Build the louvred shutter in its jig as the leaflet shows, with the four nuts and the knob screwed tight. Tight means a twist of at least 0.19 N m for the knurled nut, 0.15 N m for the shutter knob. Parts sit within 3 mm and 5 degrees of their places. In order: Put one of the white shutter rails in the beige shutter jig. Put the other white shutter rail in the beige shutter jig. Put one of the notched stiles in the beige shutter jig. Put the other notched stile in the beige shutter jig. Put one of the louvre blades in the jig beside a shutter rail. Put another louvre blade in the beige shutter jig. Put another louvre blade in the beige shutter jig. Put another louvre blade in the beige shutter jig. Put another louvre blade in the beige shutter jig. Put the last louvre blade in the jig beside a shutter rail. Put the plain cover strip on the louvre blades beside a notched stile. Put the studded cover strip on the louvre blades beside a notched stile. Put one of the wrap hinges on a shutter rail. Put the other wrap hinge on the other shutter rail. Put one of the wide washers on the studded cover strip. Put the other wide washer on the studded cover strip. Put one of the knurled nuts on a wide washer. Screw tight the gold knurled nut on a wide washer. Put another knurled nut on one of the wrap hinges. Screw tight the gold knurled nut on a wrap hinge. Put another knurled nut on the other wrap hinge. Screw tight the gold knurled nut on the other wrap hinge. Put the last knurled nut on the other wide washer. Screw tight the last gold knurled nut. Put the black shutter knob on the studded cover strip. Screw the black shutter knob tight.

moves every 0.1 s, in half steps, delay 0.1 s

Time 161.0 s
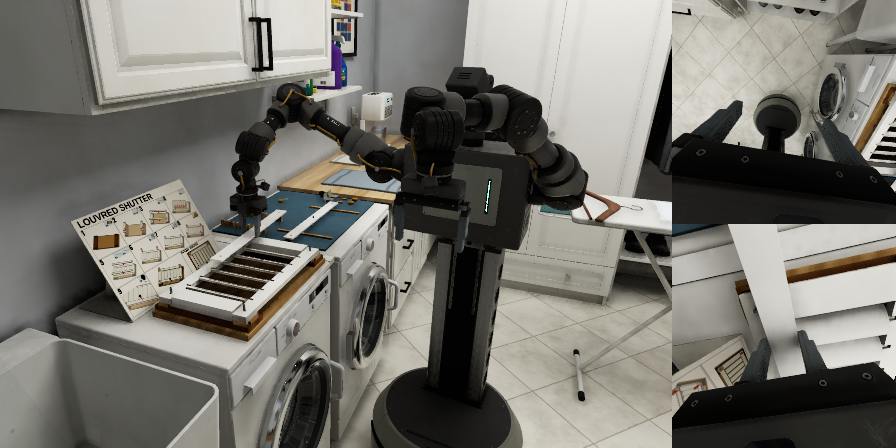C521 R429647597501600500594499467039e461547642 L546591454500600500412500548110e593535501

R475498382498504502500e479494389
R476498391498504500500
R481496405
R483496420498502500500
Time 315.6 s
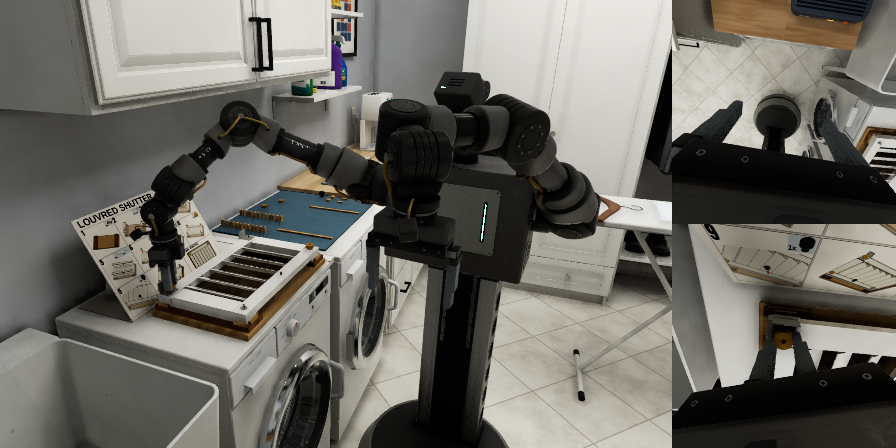C521 R390653523500600500515500599023e437550555 L530591405500600500412500547110e577534452

R498500498500628500500
R498500498500628500500
R498500500500612500514
R500500500500528500507
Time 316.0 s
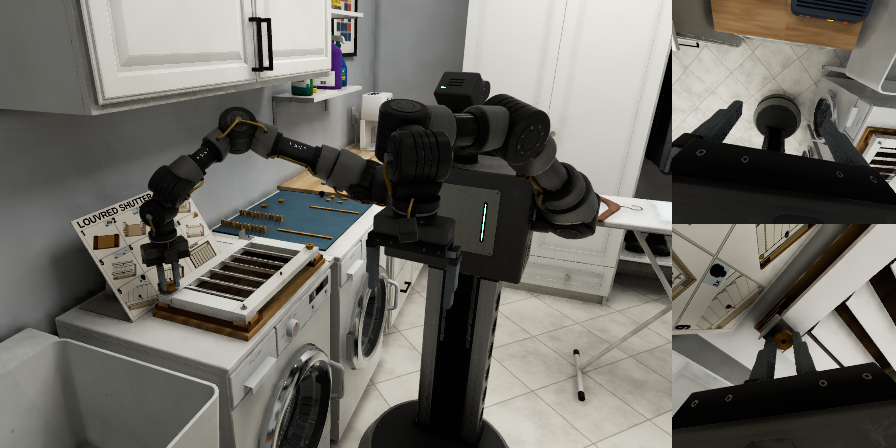C521 R390653522500600500586500550023e434555559 L530591405500600500412500547110e577534452

R502500500500436500500
R502500500500384500500
R504498500500372500500
R502498502500372500500
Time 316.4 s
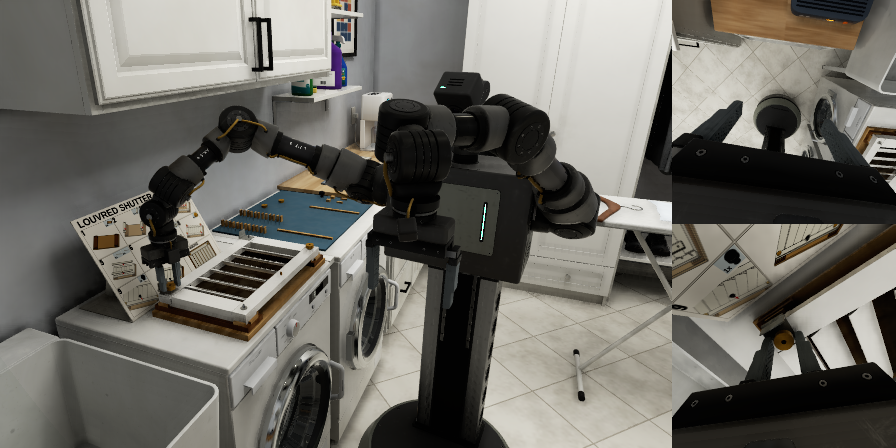C521 R390653523500600500558500581030e435554558 L530591405500600500412500547110e577534452

R502500502500374500500
R500500504500374500500
R500500502498390500487
R500498500498470500500
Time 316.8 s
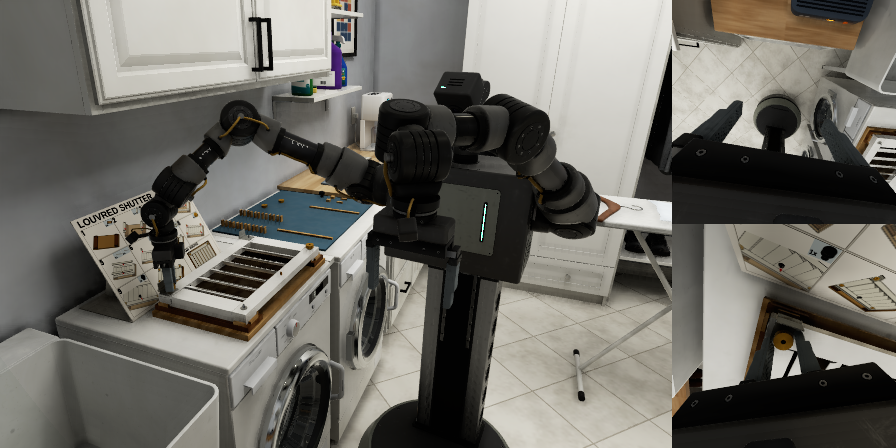C521 R390653523500600501473500596030e437549554 L530591405500600500412500547110e577534452

R502500500500558500500e497504508
R500498498500608500500
R500498498500618500500
R500498498500620500493
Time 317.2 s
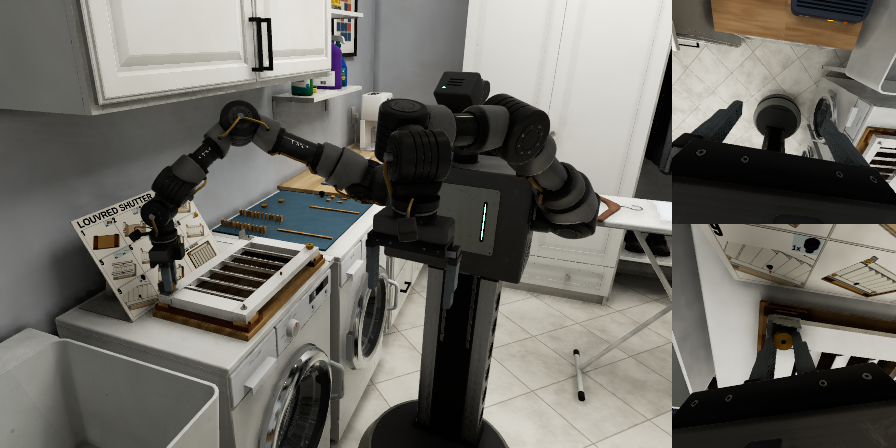C521 R390653523500600500510500599023e437549554 L530591405500600500412500547110e577534452

R500498498500618500504
R498498498500618500500
R498498498500610500500
R498498498500572500500
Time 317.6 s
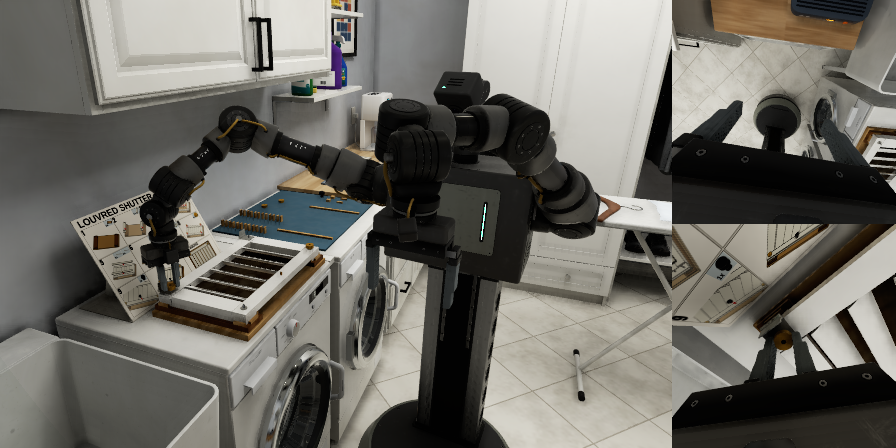C521 R390653522500600500581500559023e435554559 L530591405500600500412500547110e577534452

R500498500
hold
hold
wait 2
R500498500500454500515
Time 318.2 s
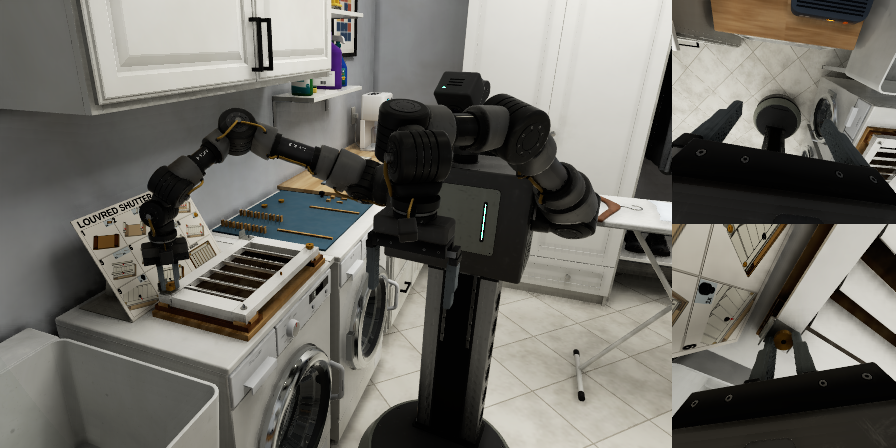C521 R390653522500600500592500540023e434556560 L530591405500600500412500547110e577534452

R502498500500408500507
R502498502500384500500
R502498502500382500500
R502500502500380500500
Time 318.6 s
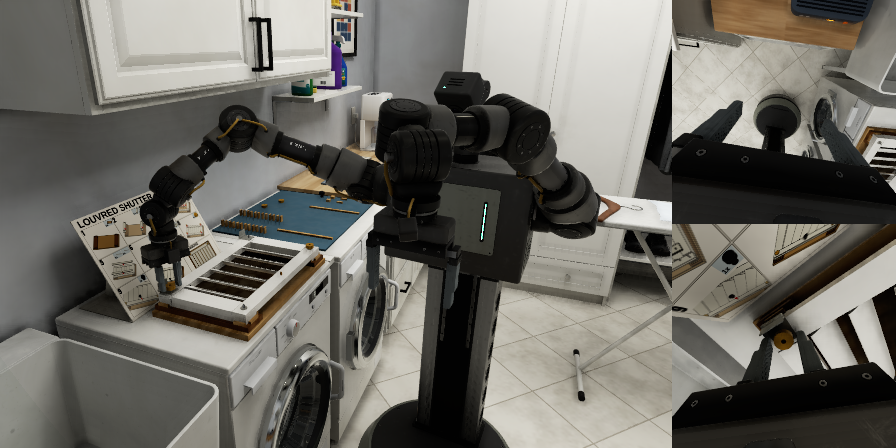C521 R390653523500600500561500580038e435553558 L530591405500600500412500547110e577534452

R502500502500382502500
R502500502500384502500
R500498502500398500487
R502500502500478500500
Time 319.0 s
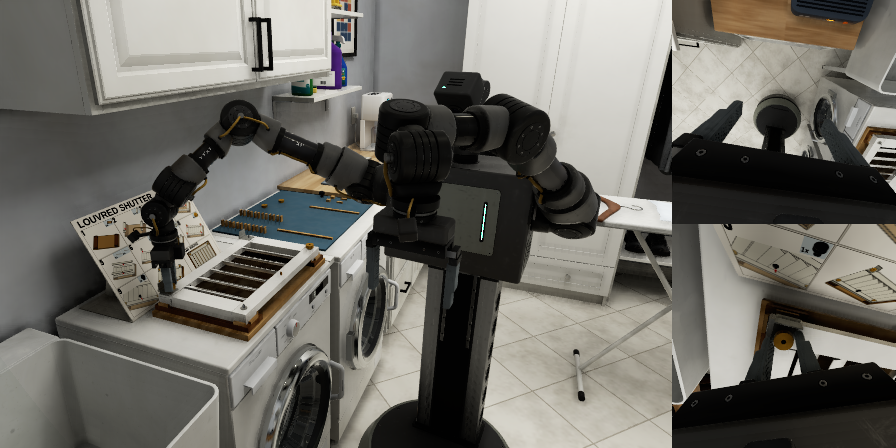C521 R390653523500600500481500598030e437548554 L530591405500600500412500547110e577534452

R500500500500566500500
R500500498500616500500
R500500498500628500500
R500500498500628500490
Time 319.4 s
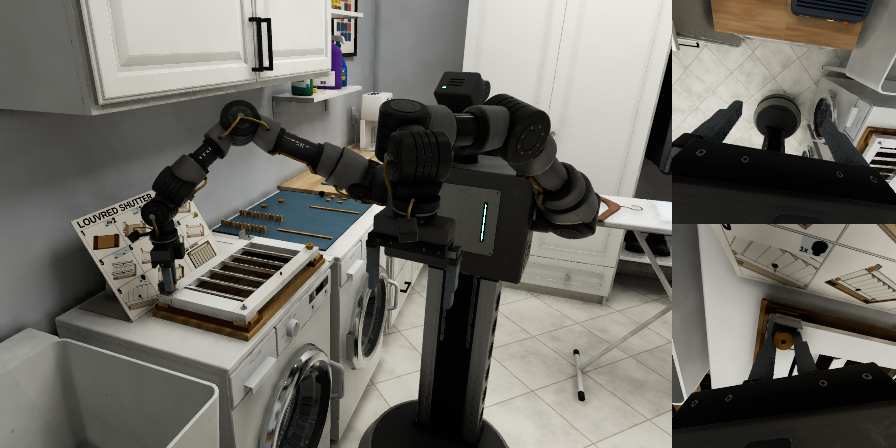C521 R390653523500600500504500600025e437549555 L530591405500600500412500547110e577534452

R498500498500626500500
R498500498500626500500
R498500498500612500514
R500500500500528500505
